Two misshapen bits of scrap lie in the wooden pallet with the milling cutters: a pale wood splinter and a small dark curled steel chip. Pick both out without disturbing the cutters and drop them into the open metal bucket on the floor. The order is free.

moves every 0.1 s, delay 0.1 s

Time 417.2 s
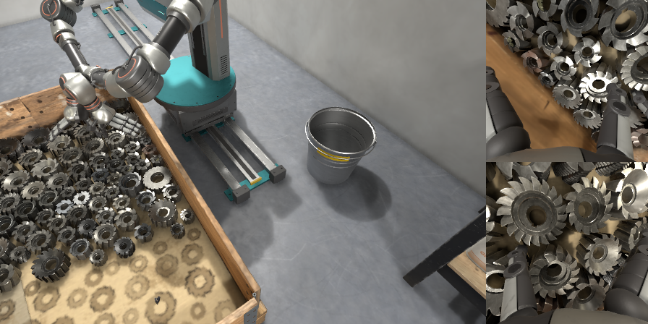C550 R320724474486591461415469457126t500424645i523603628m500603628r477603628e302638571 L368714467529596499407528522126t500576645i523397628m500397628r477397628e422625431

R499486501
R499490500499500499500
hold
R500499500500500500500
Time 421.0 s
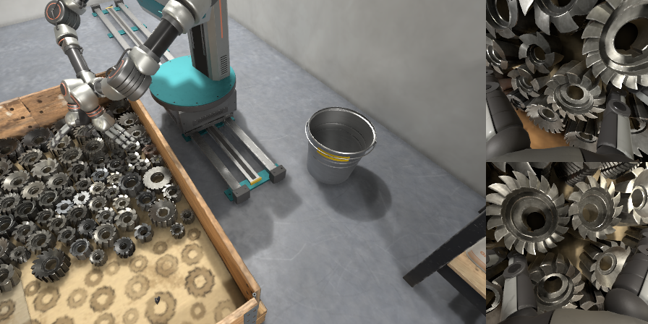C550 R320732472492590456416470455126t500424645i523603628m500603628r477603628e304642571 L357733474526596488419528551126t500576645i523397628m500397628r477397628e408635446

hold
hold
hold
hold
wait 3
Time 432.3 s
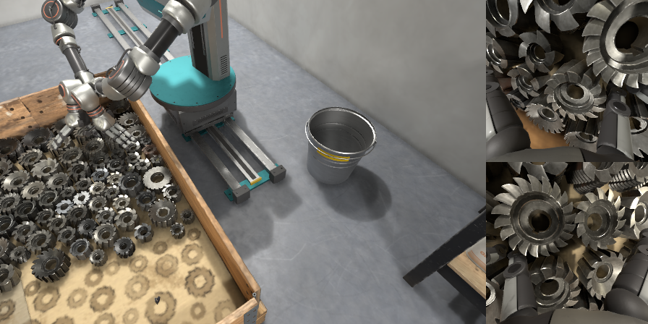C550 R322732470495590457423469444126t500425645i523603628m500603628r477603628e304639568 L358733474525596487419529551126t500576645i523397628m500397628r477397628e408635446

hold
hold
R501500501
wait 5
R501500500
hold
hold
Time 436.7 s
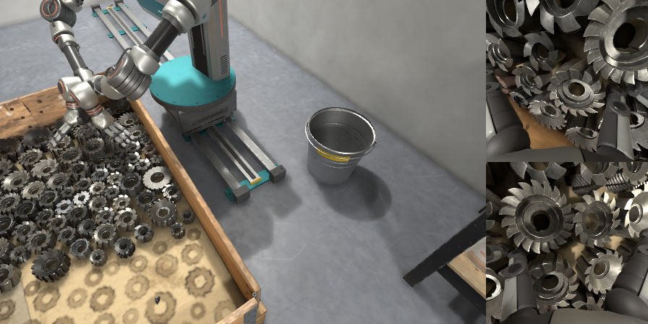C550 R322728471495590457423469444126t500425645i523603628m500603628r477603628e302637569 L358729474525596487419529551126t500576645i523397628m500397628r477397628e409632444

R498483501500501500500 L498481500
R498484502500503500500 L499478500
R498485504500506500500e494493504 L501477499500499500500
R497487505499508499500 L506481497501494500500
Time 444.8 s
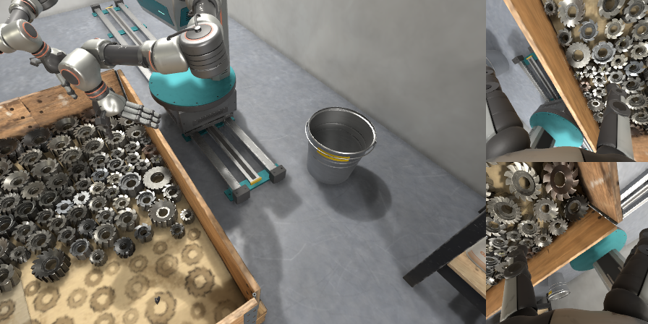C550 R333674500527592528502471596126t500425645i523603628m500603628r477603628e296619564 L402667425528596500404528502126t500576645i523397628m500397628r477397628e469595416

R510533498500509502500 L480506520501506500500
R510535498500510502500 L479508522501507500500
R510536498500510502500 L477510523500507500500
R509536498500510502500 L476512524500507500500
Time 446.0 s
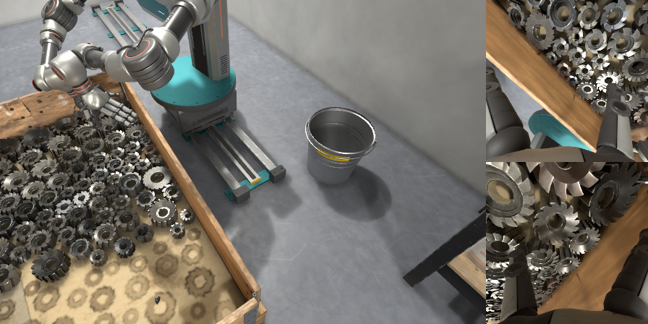C550 R343717497529594518537472588126t500425645i523603628m500603628r477603628e307640564 L374689454529596494409529531126t500576645i523397628m500397628r477397628e431610423

R501526501 L490531516500500501500
R502523500 L492531513
R503518499 L495530510
R503514500 L496529509
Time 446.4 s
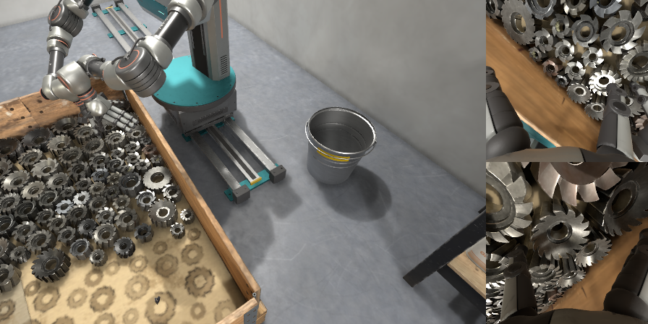C550 R344727498529594518537472588126t500425645i523603628m500603628r477603628e310644563 L370701460529596494410529531126t500576645i523397628m500397628r477397628e426617427

R502510500 L497527507
R501506500 L498523506
R500503500 L499512503
L500503501
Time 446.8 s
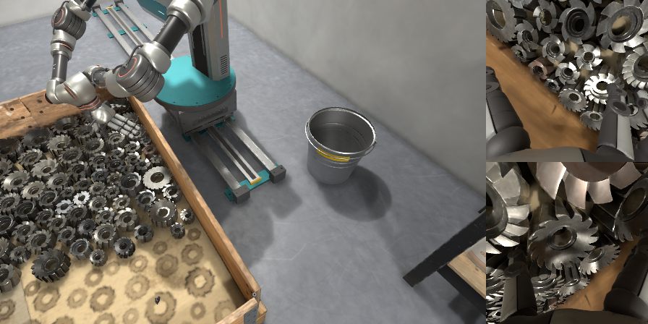C550 R345732498529594518537472588126t500425645i523603628m500603628r477603628e312646563 L369713464528596494410529531126t500576645i523397628m500397628r477397628e423625431

hold
hold
R500501500 L500500500
hold
R500501500
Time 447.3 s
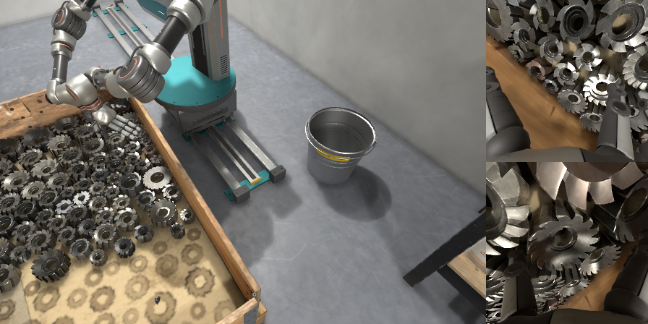C550 R345732498529594518537472588126t500425645i523603628m500603628r477603628e312646563 L369714464528596494409528531126t500576645i523397628m500397628r477397628e423625431

hold
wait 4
R500501500
hold
R500500500
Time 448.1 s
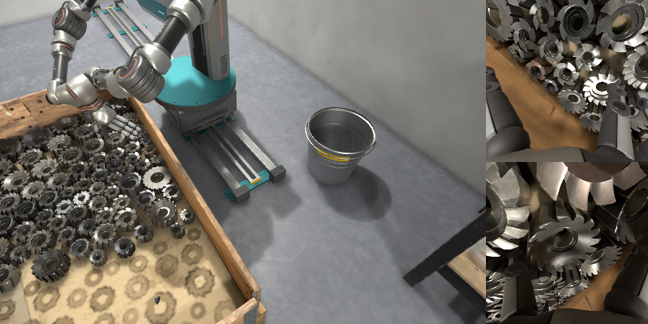C550 R345732498529594518537472588126t500425645i523603628m500603628r477603628e313646563 L369714464528596494409528531126t500576645i523397628m500397628r477397628e423625431

hold
hold
hold
hold
R500501500
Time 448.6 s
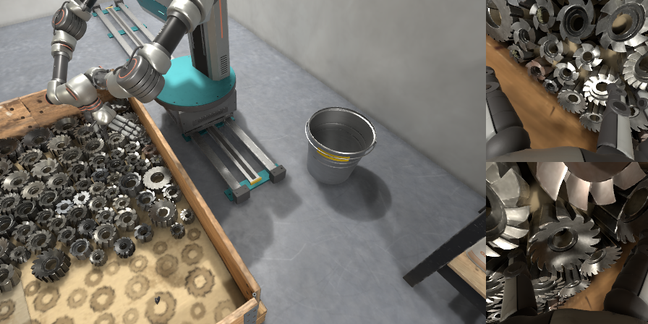C550 R345732498529594518537472588126t500425645i523603628m500603628r477603628e313646563 L369714464528596494409528531126t500576645i523397628m500397628r477397628e423625431

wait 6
R500501500
hold
hold
R499500502
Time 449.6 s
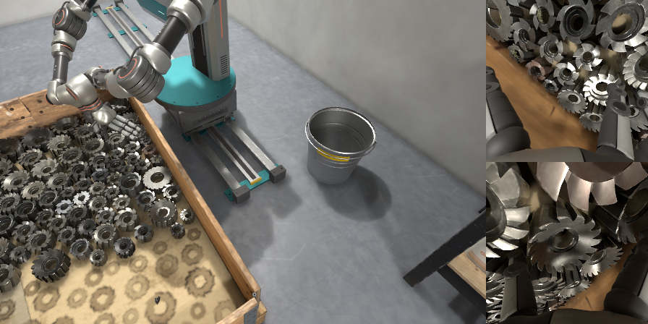C550 R345733497529594518537472588126t500425645i523603628m500603628r477603628e313646563 L369714464528596494409528531126t500576645i523397628m500397628r477397628e423625431

R497500504
R496500505
R497500504
hold
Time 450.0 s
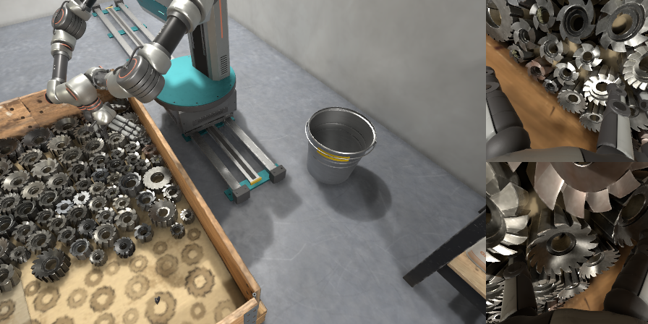C550 R343733499529594517537472589126t500424645i523603628m500603628r477603628e311646564 L369714464528596494409528531126t500576645i523397628m500397628r477397628e423625431

hold
hold
R500499500
R502498499
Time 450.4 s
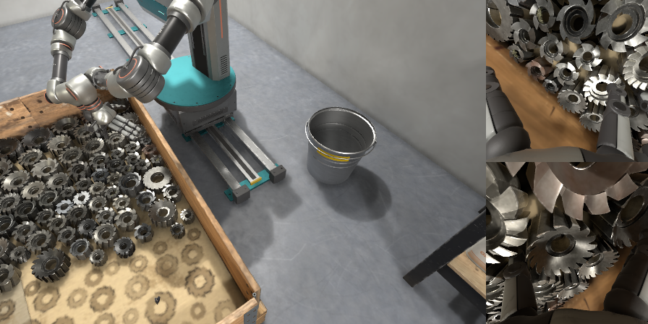C550 R343733499529594518537472588126t500424645i523603628m500603628r477603628e311646564 L369714464528596494409528531126t500576645i523397628m500397628r477397628e423625431

R504499498
R505500497
R503501498
R501502499
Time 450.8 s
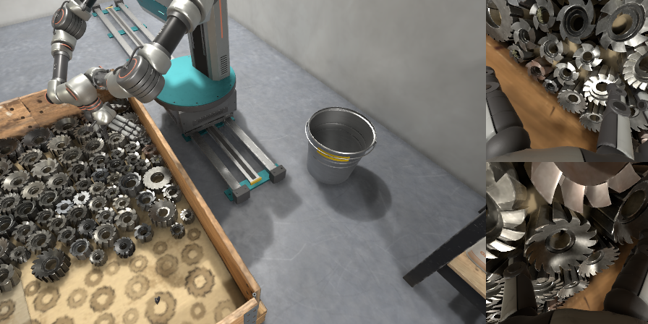C550 R345732498529594518537472588126t500424645i523603628m500603628r477603628e312646563 L369714464528596494409528531126t500576645i523397628m500397628r477397628e423625431

hold
hold
hold
hold
hold
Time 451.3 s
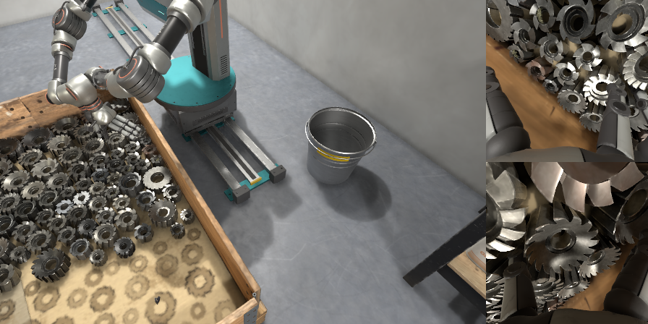C550 R345733498529594518537472588126t500424645i523603628m500603628r477603628e312646563 L369714464528596494409528531126t500576645i523397628m500397628r477397628e423625431

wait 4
R498500500
R497500501
hold
hold
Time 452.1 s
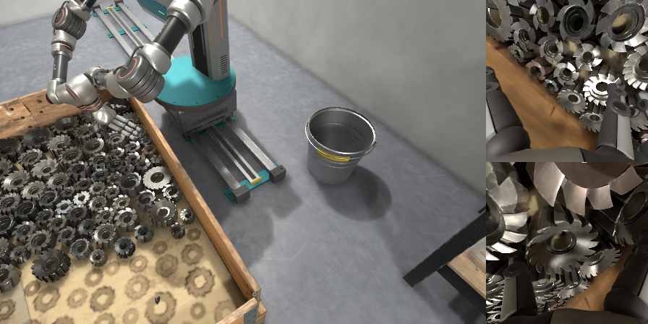C550 R344733499529594518537472588126t500424645i523603628m500603628r477603628e312646564 L369714464528596494409528531126t500576645i523397628m500397628r477397628e423625431

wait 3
R500499500
R499498500500499500500
R495499500500494499500
R491499501500489497500
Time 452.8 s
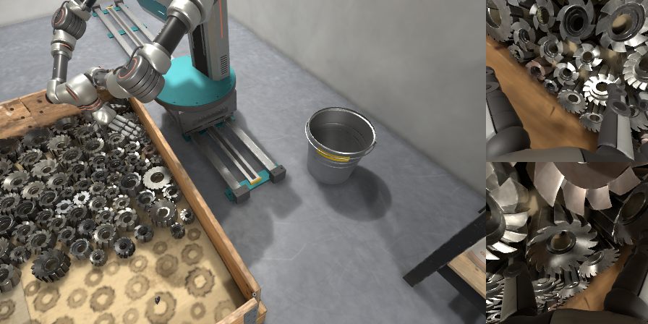C550 R344732499529594518536472589126t500424645i523603628m500603628r477603628e312646563 L369714464528596494409528531126t500576645i523397628m500397628r477397628e423625431

R489499501500486496500
R488500500499485496500
R489501500499486497500
R490500500500487497500
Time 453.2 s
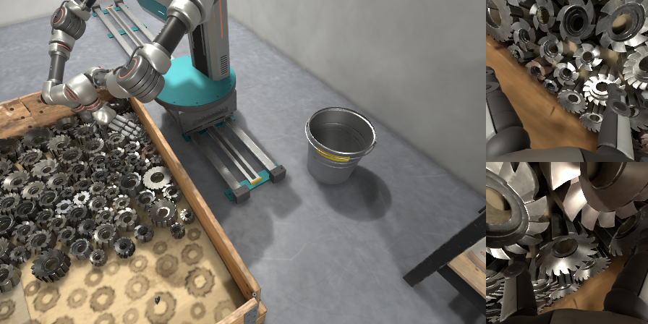C550 R339732499530593524514471595126t500424645i523603628m500603628r477603628e313645561 L369714464528596494409528531126t500576645i523397628m500397628r477397628e423625431

R494500499500492498500
R498500500500497499500
hold
hold
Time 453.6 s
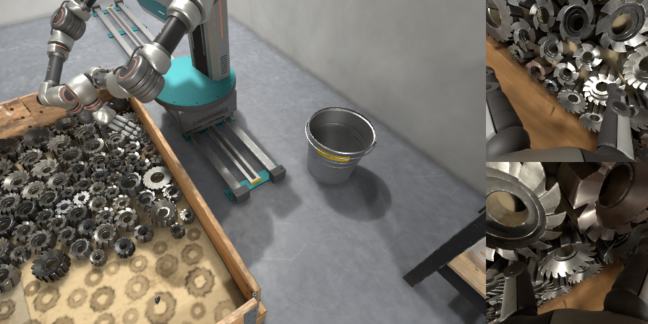C550 R337732499530592527504471596126t500424645i523603628m500603628r477603628e314644559 L369714464528596494409528531126t500576645i523397628m500397628r477397628e423625431

R500501500
hold
R500501500
hold
hold
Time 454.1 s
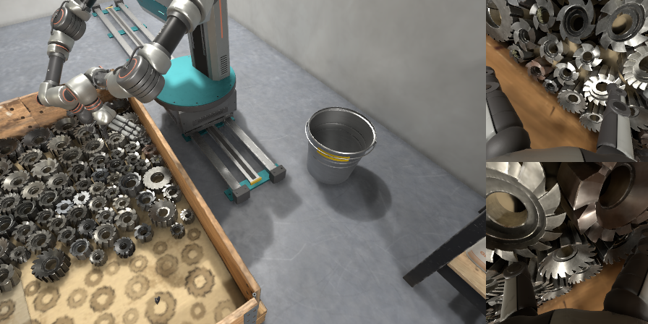C550 R337732499530592526504471596126t500424645i523603628m500603628r477603628e314644559 L369714464528596494409528531126t500576645i523397628m500397628r477397628e423625431

hold
hold
hold
R500501500
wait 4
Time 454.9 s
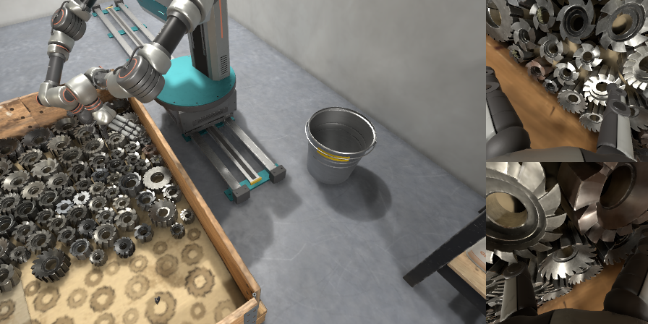C550 R337733499530592526504471596126t500424645i523603628m500603628r477603628e314645559 L369714464528596494409528531126t500576645i523397628m500397628r477397628e423625431

hold
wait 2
R500501500
hold
hold
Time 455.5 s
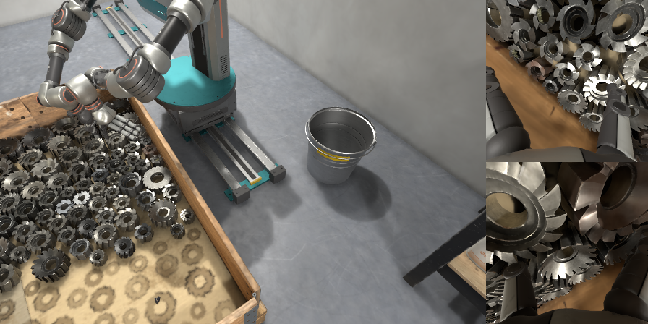C550 R337733499530592526504471596126t500424645i523603628m500603628r477603628e314645559 L369714464528596494409528531126t500576645i523397628m500397628r477397628e423625431

hold
L495502507498498501500
R500500500 L489503514497497501500
L486504518496496501500
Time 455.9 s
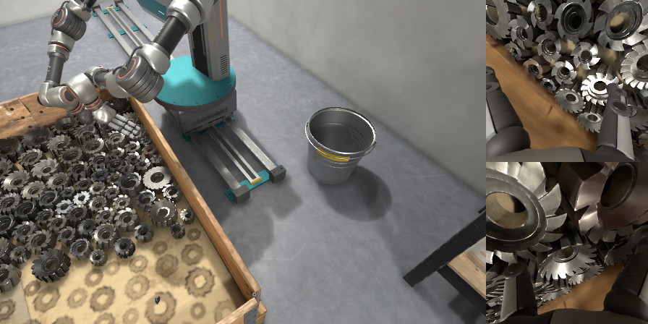C550 R337733499530592526504471596126t500424645i523603628m500603628r477603628e314645559 L367714467527596493408528529126t500576645i523397628m500397628r477397628e420626433

L486504519496496501500
L488504518496496501500
L490504515497497501500
L495502508
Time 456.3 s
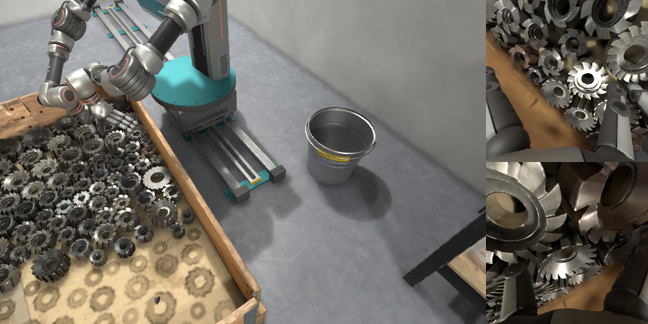C550 R337733499530592526504471596126t500424645i523603628m500603628r477603628e314645559 L362716474527596489407529522126t500576645i523397628m500397628r477397628e414628437

hold
L500500500
hold
L500499499500499500500
L499497491500498501500
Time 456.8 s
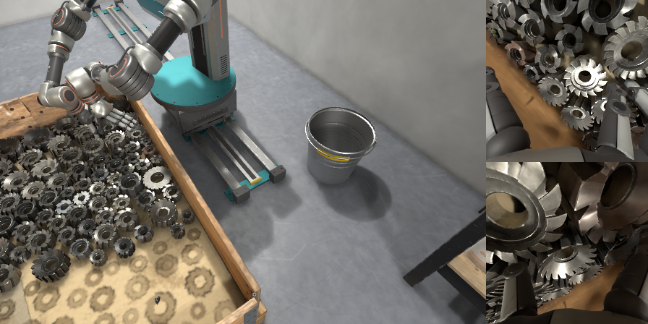C550 R337733499530592526504471596126t500424645i523603628m500603628r477603628e314645559 L361716475526596489406528521126t500576645i523397628m500397628r477397628e413629439

L499494482500497502500
L499490474501493503500e513488486
L498488469502490505500
R500499500 L498488468502488506500
